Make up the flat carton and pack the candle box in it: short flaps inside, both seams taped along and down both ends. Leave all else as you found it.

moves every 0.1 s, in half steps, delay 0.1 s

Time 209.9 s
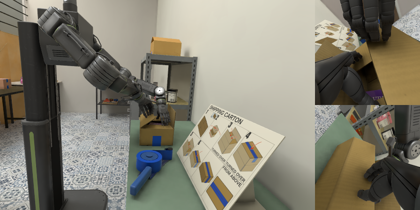C512 R489566489536593496527493596030t512518605i517561606m503560605r489561602l477563592e453506398 L509580501496600497473502596080t512531589i518390590m503390591r490389588l474395570e440514548

R506542497512498540500r501500500
R496520496507496532500r500498499
R480484494502490524500i501500500
R465464493499482518500t503499500 Lm500503503
R446464492497474517500
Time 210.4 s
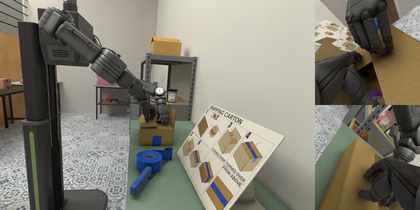C512 R490572489513599503526494596029t510519604i517561606m503561605r489562603l477563592e458500400 L509580501496600496473502596080t513531589i518390590m503390591r490389588l474395570e440514548

R446486492497474514500 L497476503499496499500
R462516496 L497432506499492499500
R480538497 L497388508497488500500m499503501
R492550500e502516521 L497360511497484500500t500500501m500500499
R494546500e502516521 L499360516496478499500t501501500m500497498
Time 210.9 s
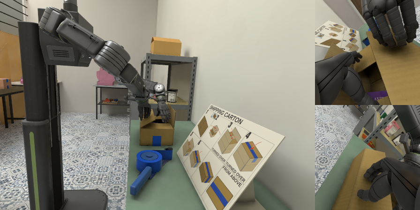C512 R482570487505600503513496599030t513518604i518561605m503561605r489560602l477563592e460494399 L509573501496600496470503595080t512531589i518390590m503392593r490389588l474395570e439514553

L507378518496470499500t501501499
L519410527493456499500m500498499
R494520497 L536444535492442497500
Rm501501502 L545470542490432496500
L551484545490426496500
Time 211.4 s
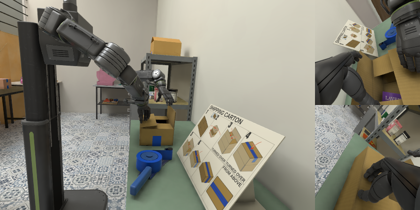C512 R482573488505600503513496599030t512518604i518561605m503560604r489561602l477563592e461495400 L511551505499600493449506586080t513531589i518390590m503390591r490389588l474395570e437511564

Rm501502502 L551488545490424496500
Rt501500501 L551490545491424494500
Ri499500500m501503503 L544492538493436496500
L530494524496460496500
L514498511
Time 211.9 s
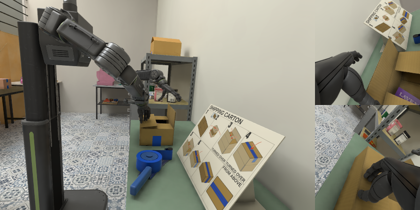C512 R482573488505600503513496599029t512518604i518561605m504560604r489561602l477563592e461495400 L521548514506599488414512550080t513531589i518390590m503390591r490389588l474395570e433513566

hold
Ri501500500
Rm500504503
Rt501500501
Rm500505503
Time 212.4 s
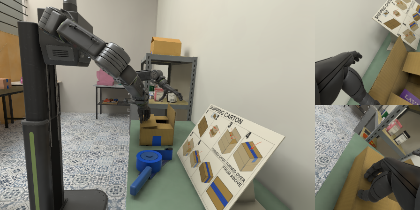C512 R482573488505600503513496599029t512518604i518561605m504559605r489561602l477563592e461495400 L523548515509599487410513542080t513531589i518390590m503390591r490389588l474395570e433514565

L501500501
hold
Rm500506502 L503500500
hold
Rt502499500
Rm500506502
Rm500506502
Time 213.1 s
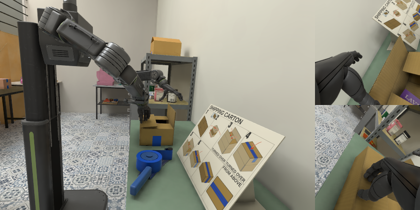C512 R482573488505600503513497599029t512519605i518561605m503560605r489561602l477563592e461495400 L523548515509599487410513542080t513531589i518390590m503390591r490389588l474395570e433513565

R496520496 L500502500500498500500t500497503i500503503m500503503r500503502l501503503
R496514493 L499506499t500492507i500509507m500509507r500508507l502507508
R497510489m500507502 L500512497500496500500t500488509i500513509m500512509r500512509l502510510
L499516496500496500500t500490507i500513509m500513509r500512509l501508508
R497510492500500503500t502497500 L499518493500496500500i500512508m500512508r500513508l501510509
Rt502496500 L497518492499496499500t500496502i500511506m500512505r500512506l500510508
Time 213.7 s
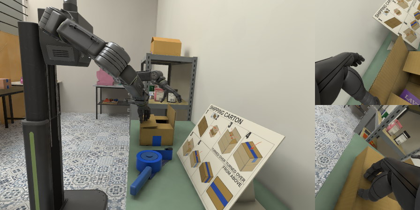C512 R482573487505600503513496599028t513520604i518561605m504562605r489561602l477563592e461495400 L524549515509599488410513541080t513522597i518402598m503401600r490400596l476404579e433514565

Rt502495500m499503502 L497518492499494499500t500496502i500513504m500513503r500513504l500510507
L497520494t500495503i500513502m500512501r500512501l500510506
Rt500496501 L497518494500494500500t500494504i500508501m500511501r500512500l501509505
Rt499502500i500498500m500500501 L497518494t500493503i500509500m500512500r500512500l501510504
Rt499508499i499496499m500498500 L499518493500494500500t500492503m500511500r500506500l500509503
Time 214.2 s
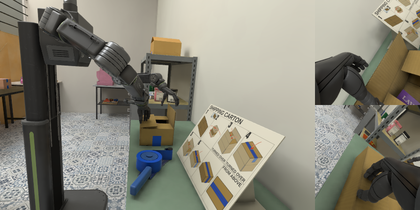C512 R482573487505600504513496599032t514517604i518561605m503563605r489561602l477563592e461495399 L523553514510599487408514538080t513514601i517420605m503419605r490419602l476418589e432516563

R499510496t500514497i499493498m500496499 L499520493t500488502i500506500m500505500r500505500l500503501
Rt500512498i500495499 L499520493500494500500t500488501i500505500m500503500r500504500l500503500
Rt500506499i500498500 L499518493t500486500l500501500
Rt499490502i500506501m500497501 L496516493500494500500t500498500
Ri500506501m500497502 L482508493t500494501i500505500m500503500
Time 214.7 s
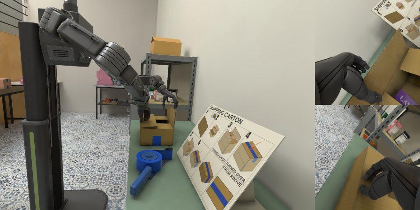C512 R482574487504600504512496599017t514529602i518554604m503563604r489561602l477563592e461495400 L523557513510599487407514534057t513498605i517428605m503429605r490428602l477427592e431518561

L465502493t500497500i500501500m500501500
Rt499492501 L450500493500500503500t500493500i500503500m500501500
Rt499494501m500496501 L445502493500500506500t500488499i500504500m500502500
Rt499495500 L445510493503500508500t500499500i500499500m500499500
Rt499495500 L446518492504500510500
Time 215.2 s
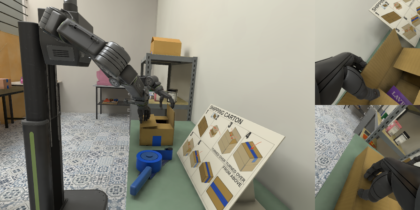C512 R482573487505600504513495599029t513519604i517560605m504562605r489561602l477563592e461495399 L517558511509599488406513533047t513490605i517430605m503430605r490429602l477427592e426520563

L446526492504500513500t500505500
Rt500497501m499496501 L450532490504502513500i501504501
L455540492504502513500i502506501
Rt500499501 L462544493503502511500i502508501
L467546493503500511500i502508501m500502500
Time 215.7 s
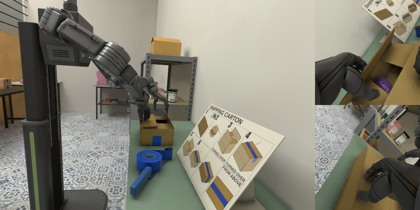C512 R482573487505600504512495599032t512516605i517560605m503562605r489561602l477563592e461495400 L507562511503599490406507533053t513492605i517424605m503428605r490429602l477427592e422523564

Rt501500500 L472544494504500510500i501508500
Rm500495500 L479542496
L482540499503502506500i500506500
Rt501501500 L484540504i500506500
L487536510
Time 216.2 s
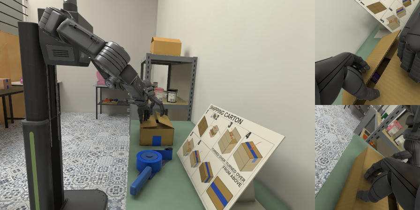C512 R482573487505600504512495599032t512516605i517560605m503562606r489561602l477563592e461495400 L502569510499600491405502533050t513492605i518429605m503429605r490429602l477427592e419525564

Rt501501500 L492534511
Rt501501500m500494500 L494530509m500503501
Rt501500500 L497526506i500498500
Rm500502499 L497520506i499496500m499504501
Rm500504499 Lt499502500i499495500
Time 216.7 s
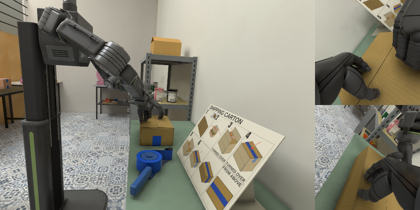C512 R482574486504600503513496599026t512520604i517560605m503556606r489561602l477563592e461495400 L501574511498600491406501534047t513491604i518434605m504428605r490429602l477427592e417525564

Rm500504500 Lm499504501
Rt502497501
hold
R499488496t502490501i500506500m500506500r500506500l500506500 Lt499502500
R500450486t502489501m500506500 Lm498505501
R506424472500510500500t501488501 Lt498503500
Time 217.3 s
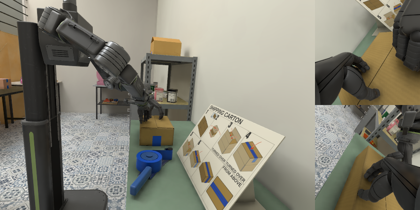C512 R482574486504600503513497599030t513518604i518561605m503561605r489562602l477564592e461495400 L501574511499600491406502534050t513491604i517429605m504428605r490429602l477427592e417526564

R515422453500526500500t499497500
R524444436501546501500t499502500i500501500
R534466423501564501500
R539480415500574503500
R543488411500580503500
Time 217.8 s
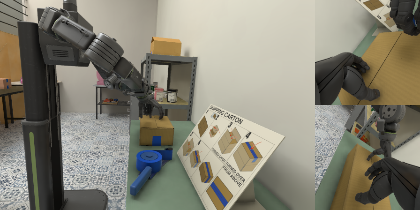C512 R485562476504600503532496595043t513511605i518566605m503566605r489567602l477569592e456491388 L501574510499600491406502534050t513492604i517429605m504429605r490429602l477427592e417526564

R545490409500582503500
R545492409501582501500
R545492409500582500500e462504465 Lm498505501
R543492408499582501500e469502472
R542492406499580501500e473500476
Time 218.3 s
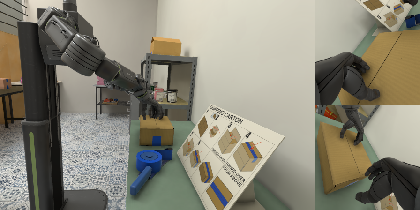C512 R494560458503600501577497563042t513512605i518566605m503566605r489567602l477569592e445494377 L501574510499600491406502534050t513492604i517429605m503429605r490429602l477427592e417526564

R536494401499578501500e472498475
R525500390499574501500
R511504375499566501500
R496510361499560501500
R487512354500554500500
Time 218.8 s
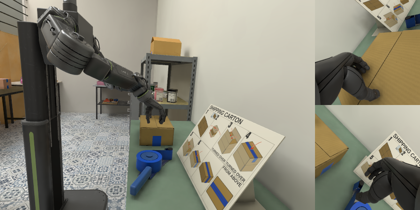C512 R500559436502600500599498516042t513512605i518566605m503566605r489567602l477569592e438493371 L501574510499600491406502534050t512492604i517429605m503429605r490429602l477427592e417526564

R481514349499552501500
R479514347499550501500
R478520352499546501500 Lm499505501
R481530363499544501500
R482558393499534501500e480490489
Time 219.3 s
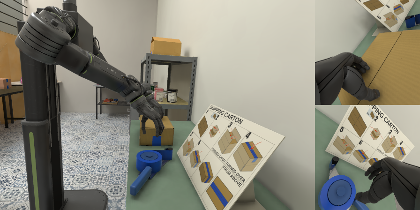C512 R497562406501600500598499480042t513512605i518566605m503566605r489567602l477569592e427486361 L501574510499600491406502534050t512492604i517429605m503429605r490429602l477427592e417526564

R490592431500524500500
R494598466
R497570489
hold
R497510503
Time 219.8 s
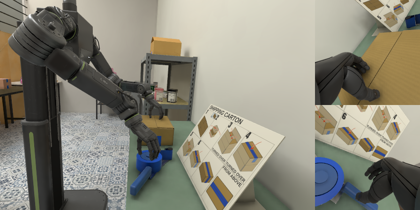C512 R495577391500600500593500464042t513512605i518566605m503566605r489567602l477569592e425489362 L501574510499600491406502534051t512493604i517429605m503429605r490429602l477427592e417525564

Lt499501501
hold
hold
Lt500502500m499504500
R501498504 Lt500495499i500503500m500503500
R503498506 Lt501488498i500507499m500504499
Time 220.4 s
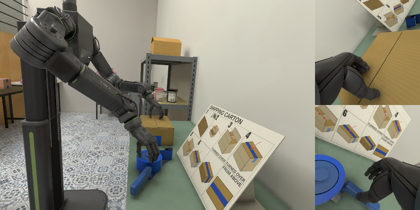C512 R495578391500600500593500464042t513512605i518566605m503566605r489567602l477569592e425490362 L501574510499600492406502534050t513492605i517429605m503429605r490429602l477427592e417525564

Lt501482497i500510499m500505499
Lt500485499i500506500m500505500
Lt500492499i500500501m500503500
Lt499501501i500496501m500502501
Lt499504500i500495500m499501501
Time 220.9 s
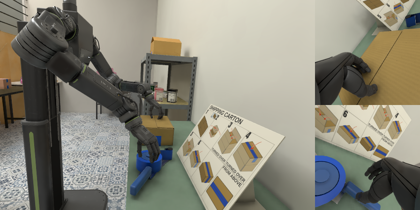C512 R496578392500600500593500464042t513512605i518566605m503566605r489567602l477569592e425490362 L501574511498600492406501533035t514481604i517437605m504430604r490429602l477427592e417525564

R499504501 Lt499506501i500495500
R499528504 Lt499507501i500496500m500500501
R499556504 Lm500499501
R499574504 Lt500507501i500498500
R499578504
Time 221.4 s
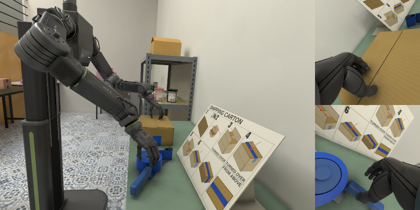C512 R496583392500600500593500464042t513512605i518566605m503566605r489567602l477569592e426492364 L501574511498600492406501533038t513483604i517432605m504431604r490429602l477427592e417525564

R497570503 Lt499508501
R497558503
R499538501
hold
hold
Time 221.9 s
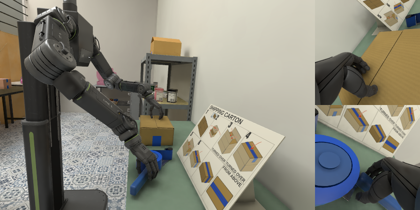C512 R496596392500600500593500464042t513512605i518566605m503566605r489567602l477569592e427501369 L501574511498600492406501533039t513483604i517431605m504431604r490429602l477427592e417525564

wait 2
Rt499503499i500497500m500497500r500497500l500498500
Rt499505499i500495500m500495500r500495500l500496500
Rt500505500m500495500r500495500l500496500
Rt500504500i500495500m500495500r500495500l500496500
Rt500504500i500495500m500495500r500495500l500496500
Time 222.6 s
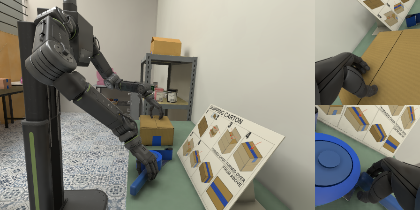C512 R496596392500600500593500464034t512516604i518562605m503562605r489563602l477565592e427501369 L501574511498600492406501533039t513483604i517431605m504431604r490429602l477427592e418525564

Rt500504500i500495500m500495500r500495500l500496500
Rt500504500i500495500m500495500r500495500l500496500
Rt500504500i500495500m500494500r500495500l500496500
Rt500505500i500495500m500499500r500495500l500495500
Rt500505500i500495500r500495500l500495500
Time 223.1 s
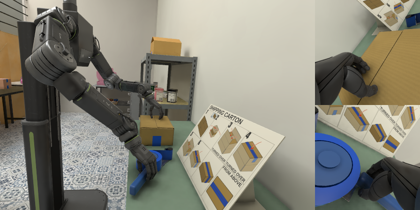C512 R496596392500600500593500464022t513521605i517556605m503555606r489556602l477560592e427501369 L501574511498600492406501533039t513483604i517431605m504431604r490429602l477427592e418525564

Rt500501500i500499500m500498500r500494500l500494500
Rt501511497i500495498m501495499r500498499l500493500
Rt502522492i500490496m501492497r501496499
Rt503529488i499486495m501492497r501495498
Rr501496499
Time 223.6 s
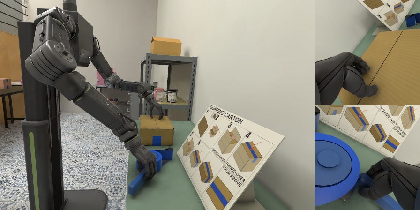C512 R496596392500600500593500464017t513523605i518553605m504553605r489552602l477551592e427501369 L501574511498600492406501533039t513483604i517431605m504431604r490429602l477427592e418525564

Rt502528489i499486495m500492497r500496498l500498499
Ri500485495m500491497
hold
hold
hold
